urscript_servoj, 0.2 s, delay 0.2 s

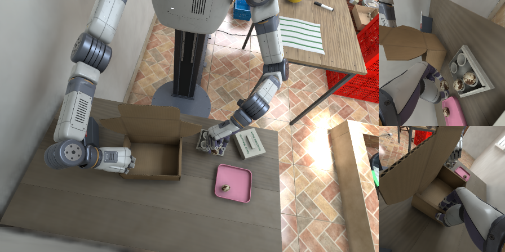R joints 69 8 -43 27 79 -97 -88, 643 -123 871, -13 -3 -99, -23 97 0, 4, tips 16 34 125, 22 53 126, 3 53 126, -13 54 120, -27 49 109. L joints 13 34 -16 112 54 -63 -70, 547 194 856, 61 8 -79, -12 99 1, 15, tips 15 -26 125, 15 -67 126, 6 -45 63, -11 -42 56, -22 -42 51. Torso joints 690. Base. Camera 819 74 1583, -44 1 -90, -16 98 9
servoj([1.2042, 0.1423, -0.7441, 0.4736, 1.3795, -1.6995, -1.5416]) # right
rq_move(243) # right
set_thumb([0.016, 0.034, 0.125]) # right
set_index([0.022, 0.053, 0.126]) # right
set_middle([0.003, 0.053, 0.126]) # right
set_ring([-0.013, 0.054, 0.120]) # right
set_little([-0.027, 0.049, 0.109]) # right
servoj([0.2266, 0.5992, -0.2830, 1.9608, 0.9367, -1.0952, -1.2236]) # left
rq_move(214) # left
set_thumb([0.015, -0.026, 0.125]) # left
set_index([0.015, -0.067, 0.126]) # left
set_middle([0.006, -0.045, 0.063]) # left
set_ring([-0.011, -0.042, 0.056]) # left
set_little([-0.022, -0.042, 0.051]) # left
set_torso([0.690])
set_base([0.000, 0.000, 0.0000])

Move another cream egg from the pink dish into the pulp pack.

servoj([1.2043, 0.1417, -0.7443, 0.4730, 1.3793, -1.6991, -1.5428]) # right
rq_move(255) # right
set_thumb([0.014, 0.056, 0.117]) # right
set_index([0.020, 0.038, 0.120]) # right
set_middle([0.004, 0.049, 0.123]) # right
set_little([-0.027, 0.048, 0.108]) # right
servoj([0.2057, 0.6148, -0.3301, 2.0267, 1.0145, -1.1221, -1.2761]) # left
rq_move(254) # left
set_thumb([0.017, -0.039, 0.122]) # left
set_index([0.017, -0.054, 0.123]) # left
set_ring([-0.011, -0.043, 0.056]) # left
